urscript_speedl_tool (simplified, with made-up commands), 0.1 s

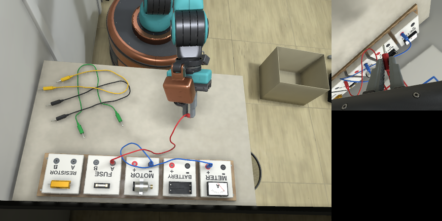R 144 643 251, 12 69 -71, 88 -40 -24, 10. Camera 789, 11 92 36, 99 -12 0

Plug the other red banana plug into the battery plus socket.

speedl(in_tool([-0.036, -0.073, 0.216, 0.08, -0.58, -1.20]), a=5)
rq_move(254)
